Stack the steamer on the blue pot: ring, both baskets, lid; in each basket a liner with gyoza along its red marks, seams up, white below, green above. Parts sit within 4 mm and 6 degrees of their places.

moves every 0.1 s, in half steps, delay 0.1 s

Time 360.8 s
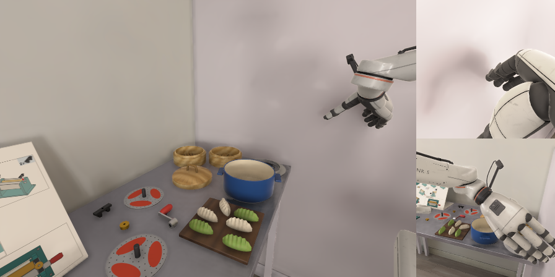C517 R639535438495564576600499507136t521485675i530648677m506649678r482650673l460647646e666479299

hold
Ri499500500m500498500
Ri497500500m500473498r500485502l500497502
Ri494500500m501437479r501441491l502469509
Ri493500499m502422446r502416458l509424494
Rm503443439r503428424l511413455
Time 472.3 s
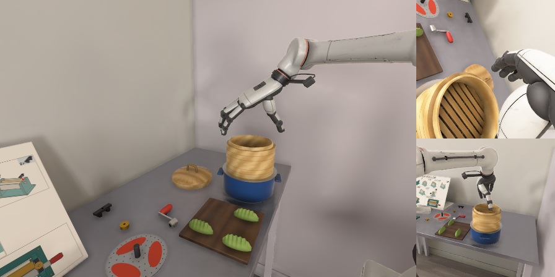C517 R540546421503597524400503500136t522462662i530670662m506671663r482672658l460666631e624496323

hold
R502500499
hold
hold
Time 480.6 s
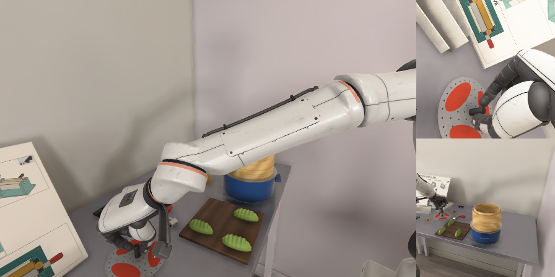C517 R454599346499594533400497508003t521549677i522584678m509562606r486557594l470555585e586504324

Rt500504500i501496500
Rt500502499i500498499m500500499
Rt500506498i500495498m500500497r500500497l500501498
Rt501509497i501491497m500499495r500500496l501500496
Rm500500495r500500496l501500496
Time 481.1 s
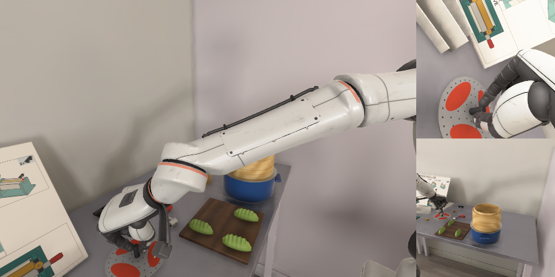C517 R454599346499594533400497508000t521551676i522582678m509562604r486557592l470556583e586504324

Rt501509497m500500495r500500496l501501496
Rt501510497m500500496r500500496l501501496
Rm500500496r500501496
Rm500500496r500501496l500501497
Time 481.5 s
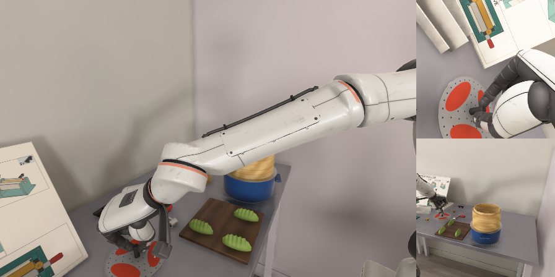C517 R454599346499594533400497508000t522552676i523582678m509562598r486557587l470557578e586504324

R503496501m500500496r500501496l500501497
R503488501m500500496r499501496l500501497
R503476501m500500496r499501496l500501497
R504456502500496500500m500500496
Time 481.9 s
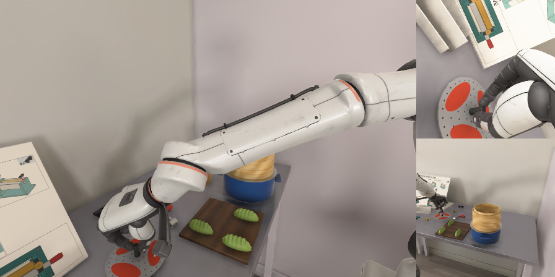C517 R454598346499594533400497508000t522552676i523582678m509563593r486558582l470558575e587504324

R508438505500494500500
R517426513500492500500m500501497r500502499l500501499
R526424519500490500500
R533428527498490501500
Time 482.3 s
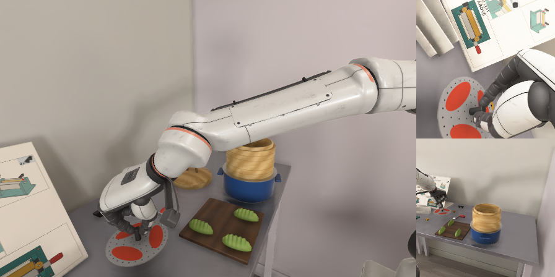C517 R456585348498594533400497502000t522552676i523582678m509563589r486559580l469559573e591502325

R539434532498492501500r499502499
R545440538499492498500
R547446542499492498500
R552452546500492500500
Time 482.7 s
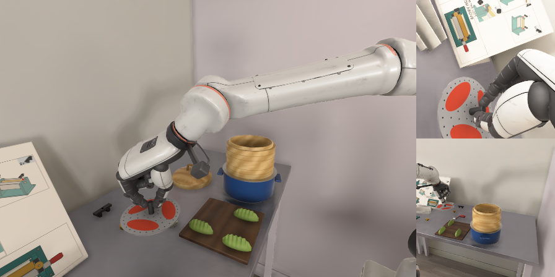C517 R464571355495594533400496496000t522552676i523582678m509564589r485561579l469560572e601499326

R556458548500490500500
R557460550501490497500
R557462550501492497500
R557462550499492498500
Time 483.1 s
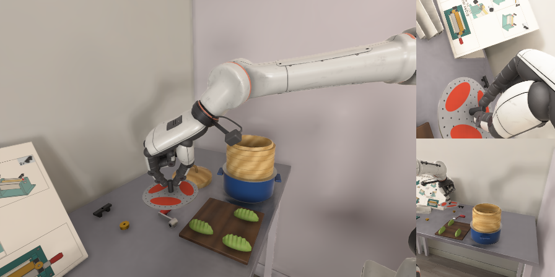C517 R476563365492594532401496488000t522552676i523582678m509564589r485561579l469560572e612497326

R558462551500492500500
R555464551502492499500
R555464551501492497500
R555464551499492498500
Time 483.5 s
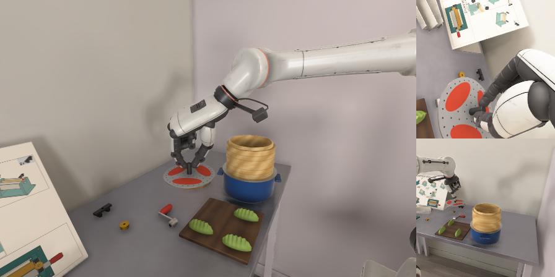C517 R487555375490594532402496482000t522552676i523582678m509564589r485561579l469560572e620496325

R558464551499490498500
R558464551501490497500
R557464550501492497500
R557464550501492497500
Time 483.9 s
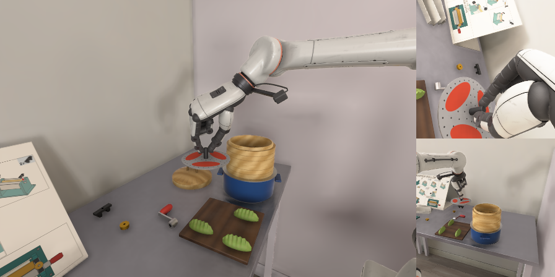C517 R499547386487594531403496474000t522552676i523582678m509564589r485561579l469560572e624496323

R555466551501492497500
R556466552501492497500
R555464551499492498500
R557466550499492498500
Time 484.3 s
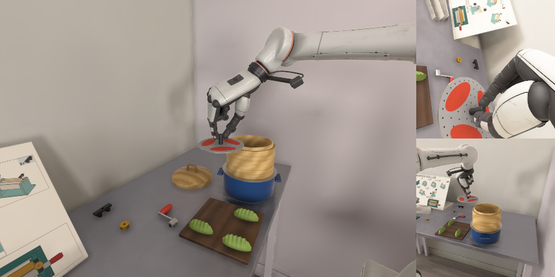C517 R511540397485594530405495468000t522552676i523582678m509564589r485561579l469560572e624496322

R558466551501492497500
R556468552500492496500
R556472552500492496500
R556478552501492497500
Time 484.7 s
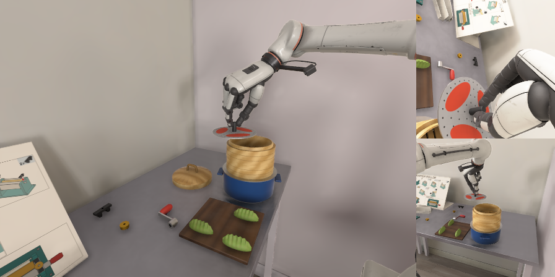C517 R523533407483594529408496461000t522552676i523582678m509564589r485561579l469560572e622496325

R559486553499492498500
R558504551498492497500
R554524549500492496500
R539542537501492497500
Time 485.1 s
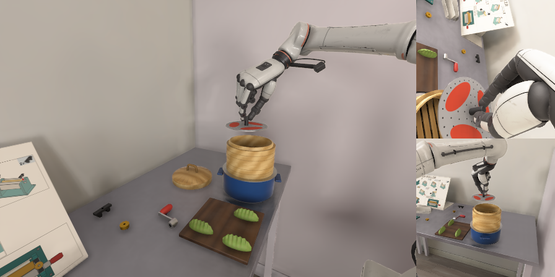C517 R535531418481594528411495455000t522552676i523582678m509564589r485561579l469560572e620496330

R523554521501494497500
R511546510500496496500
R507530503
R503512501
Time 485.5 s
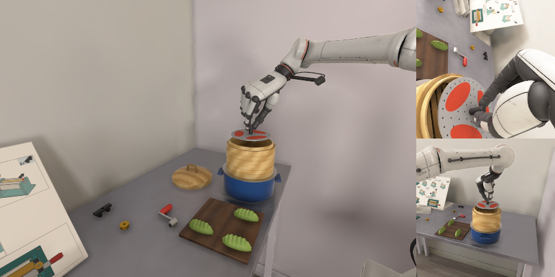C517 R540541422481594527413496451000t522552676i523582678m509564589r485561579l469560572e620497332

R502502499500500500500
hold
hold
hold
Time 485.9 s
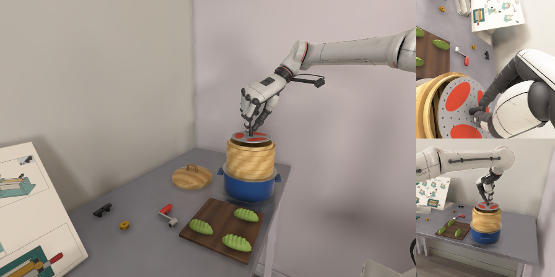C517 R540542422481594527413496451000t522552676i523582678m509564589r485561579l469560572e620497333

hold
hold
R501498497
hold
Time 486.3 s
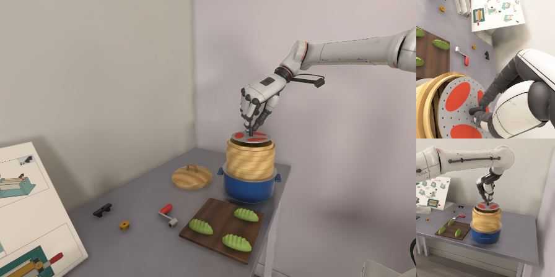C517 R540542422481594527413496451000t522552676i523582678m509564589r485561579l469560572e619497333

hold
hold
R502504499
R501510497
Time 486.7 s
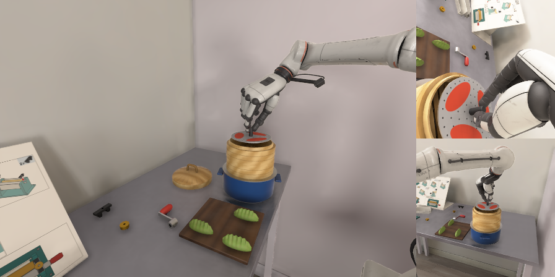C517 R540542422481594527413496451000t522552676i523582678m509564589r485561579l469560572e620497332

R501520497500502500500
R501530497
R502536499500502500500
R502540499
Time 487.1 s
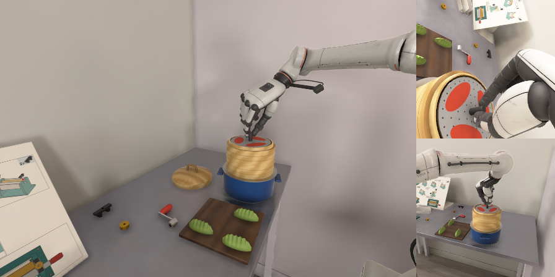C517 R540548422481594527413497452000t522552676i523582678m509564589r485561579l469560572e620497331

R502538499
R502534499
R502524499
R502514499
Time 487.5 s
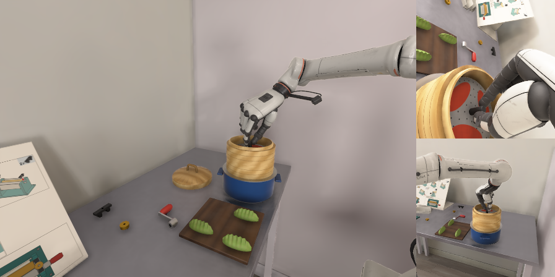C517 R540556422482595527412497452000t522552676i523582678m509564589r485561579l469560572e620497331

R502504499
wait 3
R502500499t501504499i501496499
Rt501500500i500499500
Rt500499500i500501500
Rt500498500i500502500
hold
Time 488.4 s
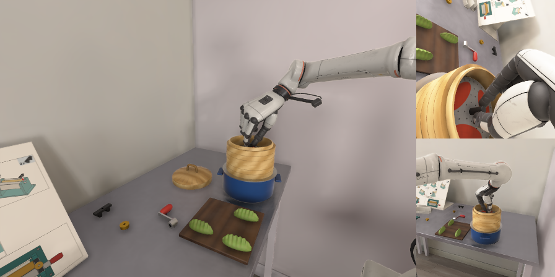C517 R540557422481594527412497452002t522550677i523583678m509564589r485561579l469560572e620496331

hold
Ri499501500
Rt500499500m500500503r500499502l500499502
Rm500498510r500497509l501497507
Ri500501500m500499507r500499507l501498505
Rt500499500m500497507r500499504l501498507
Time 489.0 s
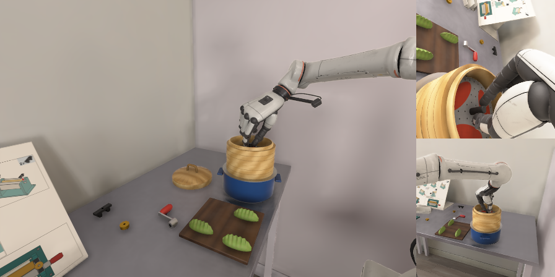C517 R540558422482594527412497452004t521548676i522585678m509562595r485559585l469557577e620496331

Rm500498506r501498505l500500504
Rl500500502
R502492499r500498505l501500502
R502480499m499501503r500500503l501500502
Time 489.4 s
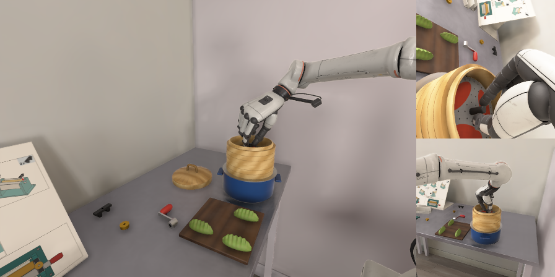C517 R540558422482594527412497452004t521548676i522586678m510560602r486557591l469557581e620496331

R501458497500498500500
R498432497498496501500r500501502l500499502
R488424484498492501500m500501502
R469430461497486499500
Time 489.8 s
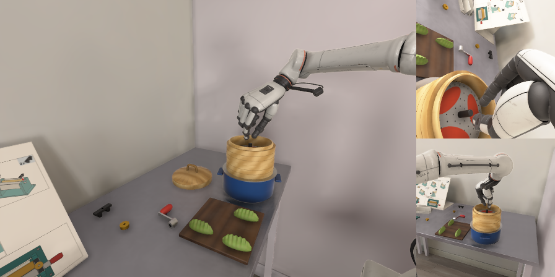C517 R539547421480594526413496450004t521548676i522586678m509561604r486557594l469556584e620497331

R450458439497484499500m500501501
R440494429496484500500l501500500
R437522424497484502500
R438540426497484502500
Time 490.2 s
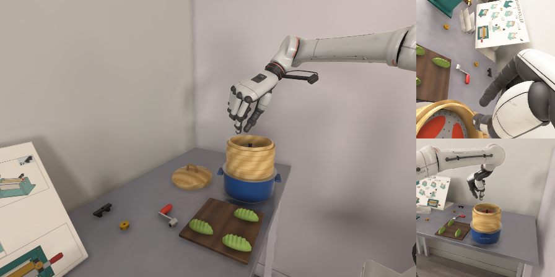C517 R528541408478595522420495440005t521548676i522586678m509562605r486557594l470556584e619497332

R440546426495482503500
R440550426495482503500
R442550430496484505500
R441552428496484505500
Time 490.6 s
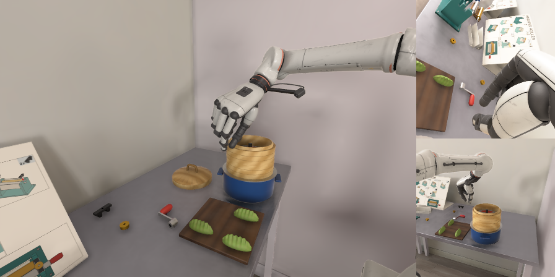C517 R514551392475595517428493431005t521548676i522586678m509562605r486557594l470556584e618497330

R443556431496484505500
R447562437496484505500
R453570442496484505500
R458580448497482507500
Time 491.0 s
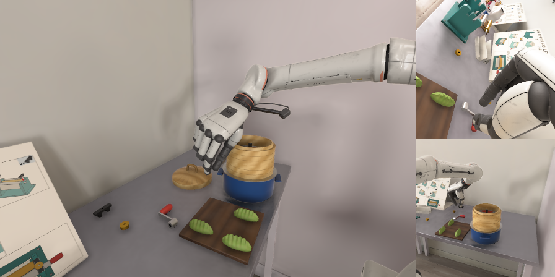C517 R501564378472595511437491423005t521548676i522586678m509562605r486557594l470556584e615497331

R468586459497484507500
R478586471498486504500
R489572486498488504500
R497550495498492504500
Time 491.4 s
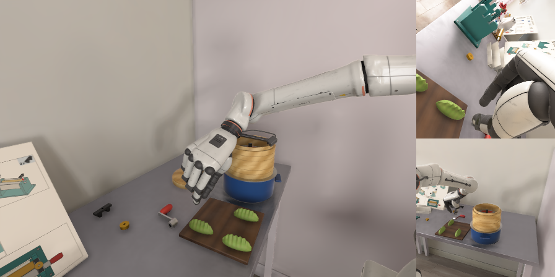C517 R494582369469595507447488416005t521548676i522586678m509562605r486557594l470556584e608498335

R502526499499496503500
R503510501
hold
hold
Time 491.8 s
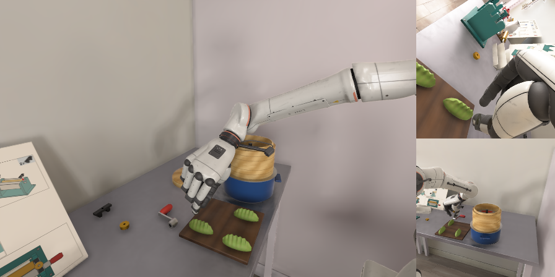C517 R494587369467594505449487415005t521548676i522586678m509562605r486557594l470556584e606499337

hold
R504504495
R504512488
R506524482
R505534481
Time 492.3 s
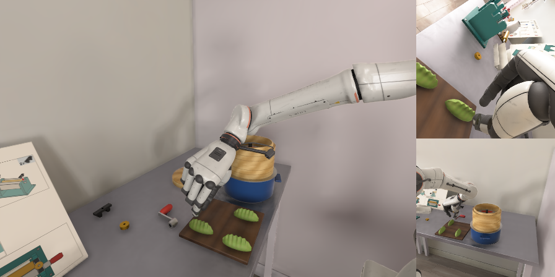C517 R494589368467594505449487415005t521548676i522586678m509562605r486557594l470556584e606499336

R504532488501500502500
R503522493
R503508498
hold
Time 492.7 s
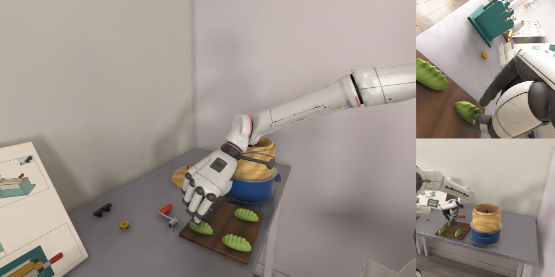C517 R494595365467594506449487415005t521548676i522586678m509562605r486557594l470556584e606499336

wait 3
Rt500504500i500495500
hold
Rt500504500i500495500
Rt500504500i501495500
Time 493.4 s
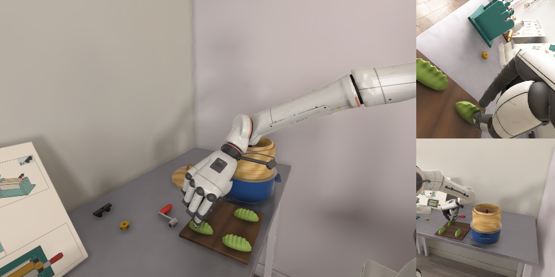C517 R494595365467594506449487415000t521550676i522582678m509562605r486557594l470556584e606499336

Rt500504500i501495500
Rt500504500i501495500
Rt499500500i500499500
Rt500503499i500496499m500500498r500500498l500500499
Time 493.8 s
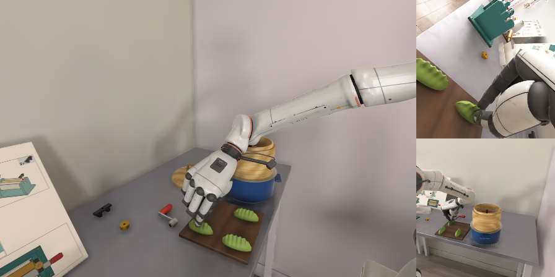C517 R494595365467594506449487415000t522554677i523578679m509562605r486557594l470556584e606499336

Ri500496498m500500496r500500496l500500497
Rt501505499i501495499m500500495r500500496l500500496
Rm500500495r500500496
Rm500500496r500501496l501501497
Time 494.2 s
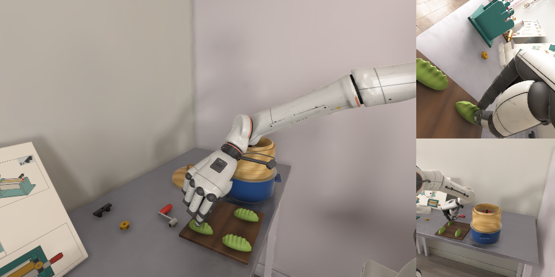C517 R494595365467594506449487415000t521554677i523577679m509562601r486557590l470556581e606499336

Rm500500497
R503494501
R503482501500502500500
R503460501500508500500
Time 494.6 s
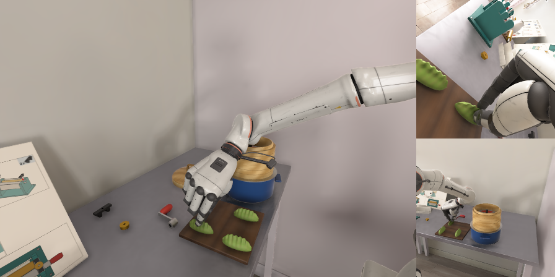C517 R494594365467594506449487415000t522554677i523577679m509562597r486558587l470557579e606499336

R503438501500520500500
R506422506500530500500
R511410514500534500500
R517410524500534500500
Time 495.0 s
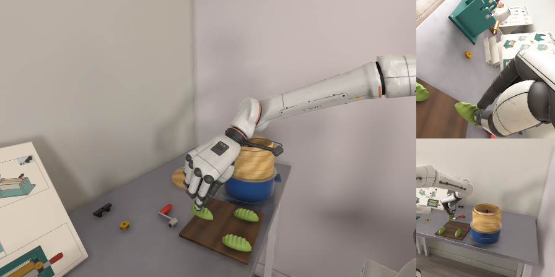C517 R495581367468594511435487425000t522554677i523577679m509562597r486558587l470557579e613497331

R523414533502536499500
R526420543502538499500
R529426550502538499500
R534434559502536499500
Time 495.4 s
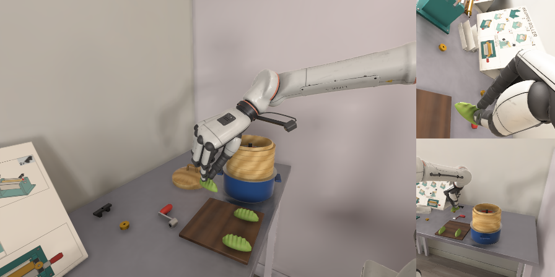C517 R500563375473594519417488445000t522554677i523577679m509562597r486558587l470557579e623496324

R537440564502536499500
R538448566502536499500
R539452570502536499500
R539454570502536499500
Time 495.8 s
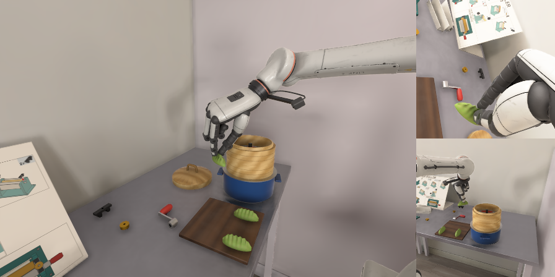C517 R508550389480595526405488470000t522554677i523577679m509562597r486558587l470557579e628496320

R540456572503538498500
R540458572503536498500
R542458575503536498500
R542464575501536497500
